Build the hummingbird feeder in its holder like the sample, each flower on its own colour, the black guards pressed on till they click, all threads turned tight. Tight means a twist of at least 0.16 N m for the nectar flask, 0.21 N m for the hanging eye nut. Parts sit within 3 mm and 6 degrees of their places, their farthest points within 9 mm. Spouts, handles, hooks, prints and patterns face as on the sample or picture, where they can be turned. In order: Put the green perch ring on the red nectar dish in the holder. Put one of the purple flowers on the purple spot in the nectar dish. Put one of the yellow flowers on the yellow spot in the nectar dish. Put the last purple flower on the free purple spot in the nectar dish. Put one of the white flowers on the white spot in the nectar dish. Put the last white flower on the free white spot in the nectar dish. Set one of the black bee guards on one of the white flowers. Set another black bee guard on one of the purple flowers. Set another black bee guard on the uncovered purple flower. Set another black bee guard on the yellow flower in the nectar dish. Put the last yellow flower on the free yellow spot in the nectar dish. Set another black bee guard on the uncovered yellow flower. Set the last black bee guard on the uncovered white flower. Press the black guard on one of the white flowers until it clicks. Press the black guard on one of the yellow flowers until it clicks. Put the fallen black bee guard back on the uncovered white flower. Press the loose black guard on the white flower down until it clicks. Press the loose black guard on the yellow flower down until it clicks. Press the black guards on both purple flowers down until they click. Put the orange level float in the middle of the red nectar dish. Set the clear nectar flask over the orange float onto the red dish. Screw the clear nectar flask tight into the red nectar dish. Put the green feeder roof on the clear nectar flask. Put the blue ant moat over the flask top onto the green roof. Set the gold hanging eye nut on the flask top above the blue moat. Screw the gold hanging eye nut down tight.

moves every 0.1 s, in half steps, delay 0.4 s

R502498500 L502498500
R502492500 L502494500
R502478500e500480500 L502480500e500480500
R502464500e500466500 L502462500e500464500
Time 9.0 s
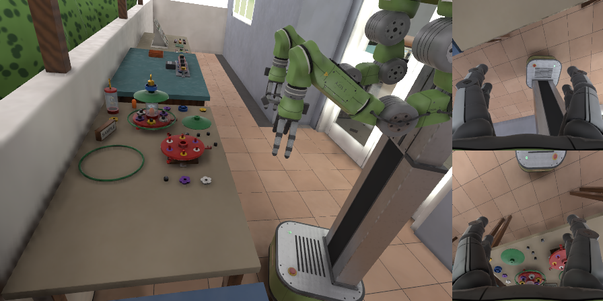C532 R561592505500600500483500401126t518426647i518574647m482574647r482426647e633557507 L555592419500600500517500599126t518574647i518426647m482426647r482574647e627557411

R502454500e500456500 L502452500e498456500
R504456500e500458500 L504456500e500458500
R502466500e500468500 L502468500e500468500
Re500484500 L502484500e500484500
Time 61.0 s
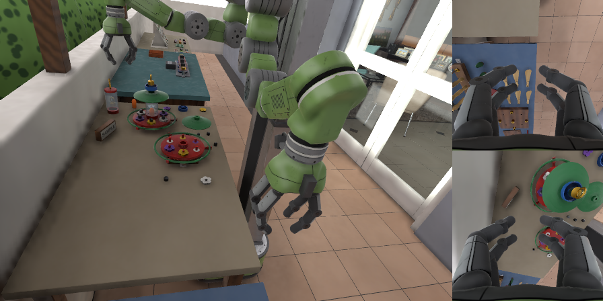C532 R404568501501600500586499551040t519472646i518528647m482528646r482472646e472531526 L534583328500600500599500515036t518526646i518474646m482474646r482526646e530547401

R554524596502530500500
R555542590502530500500
R549560584500530498500
R544572577500530498500
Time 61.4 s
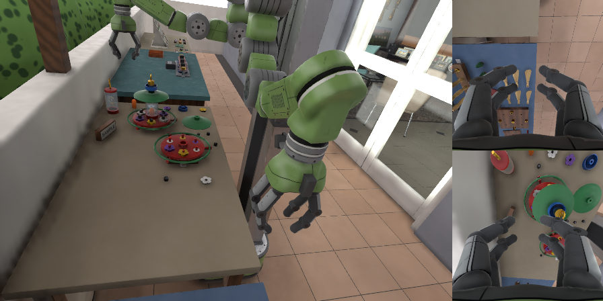C532 R405569523500600500595500531040t519472646i518528647m482528646r482472646e475533534 L534583329500600500599500515036t518526646i518474646m482474646r482526646e530547401

R541582571502530498500
R539586567502530500500
R538590562500530500500e542550506
R536592558500530500500
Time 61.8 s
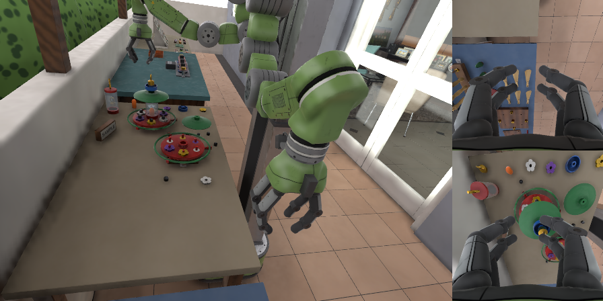C532 R415578541500600499600500509040t519472646i518528647m482528646r482472646e486540540 L535583329500600500599500515036t518526646i518474646m482474646r482526646e530547401

R534598556500530500500
R530596554502530500500
R529596551502530500500
R529596549502530500500
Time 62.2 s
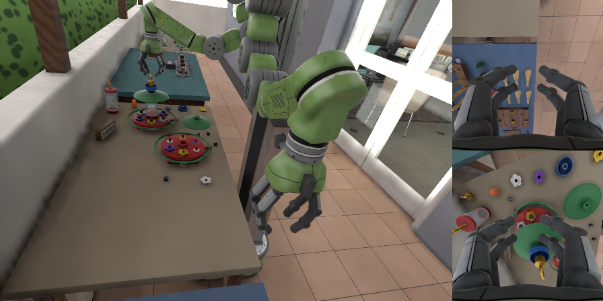C532 R423596554500600499599500488040t519472646i518528647m482528646r482472646e495552543 L534583329500600500599500515036t518526646i518474646m482474646r482526646e530547401

R527592549500530500500
R527586545500530500500
R524572539502530502500
R519558532502530502500
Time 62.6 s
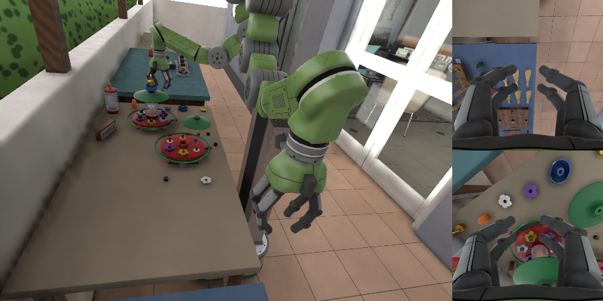C532 R429616565500600500594499467040t519472646i518528647m482528646r482472646e501562543 L534583329500600500599500515036t518526646i518474646m482474646r482526646e530547401

R514542524502524500500
R510528515500518500500
R505514509
hold
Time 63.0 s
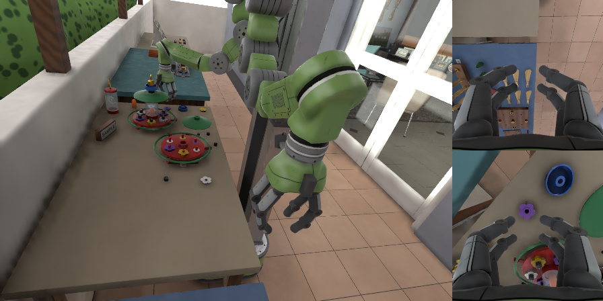C532 R434632573500600500585500447040t519472646i518528647m482528646r482472646e504568543 L534583329500600500599500515036t518526646i518474646m482474646r482526646e530547401

hold
hold
R500512500500494500500
R500526500500488500500
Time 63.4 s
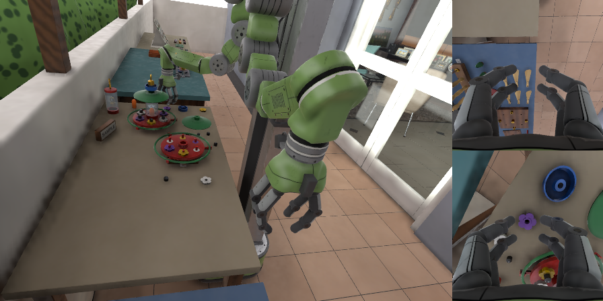C532 R435638576500600500579500438040t519472646i518528647m482528646r482472646e505570543 L534583329500600500599500515036t518526646i518474646m482474646r482526646e530547401

R500536500500486500500
R500536502500486502500
R500530502500484502500
R502520502500484500500
hold
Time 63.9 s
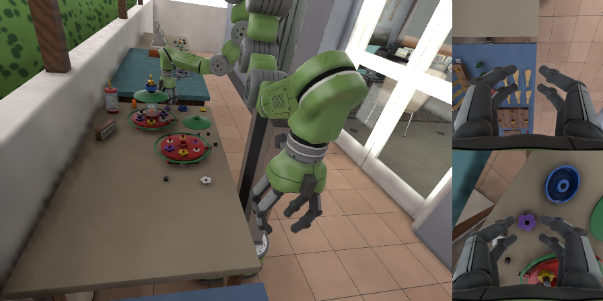C532 R435640575501600500581499442040t519472646i518528647m482528646r482472646e504570543 L535583329500600500599500515036t518526646i518474646m482474646r482526646e530547401

hold
hold
R500502502t500505500i500495500m500495500r500505500
Rt500511500i500489500m500489500r500511500
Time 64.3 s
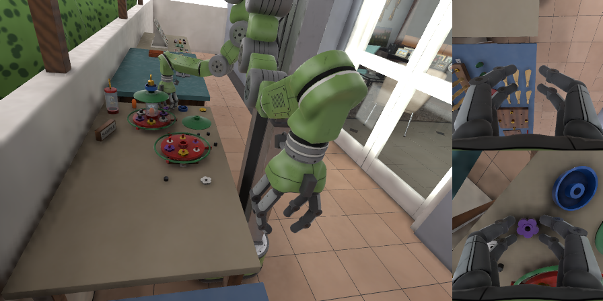C532 R435646575500600500587500451040t519472646i518528647m482528646r482472646e504571544 L534583329500600500599500515036t518526646i518474646m482474646r482526646e530547401

Rt500512500i500488500m500488500r500512500
Rt500512500i500488500m500488500r500512500
Rt500501499i500497499m500497499r500502499
Rt500505497i500491496m500491496r500509496
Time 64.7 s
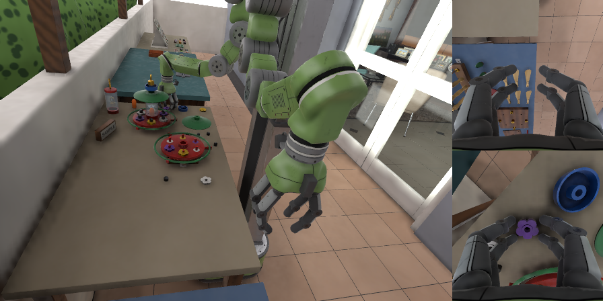C532 R435647575500600500588500452035t519475646i518526647m482526646r482474646e504571544 L534583329500600500599500515036t518526646i518474646m482474646r482526646e530547401

R502502500t500510494i500483492m500483492r500516492
Rt500513495i500482492m500482492r500519492
Rr500518493
Rr500517493
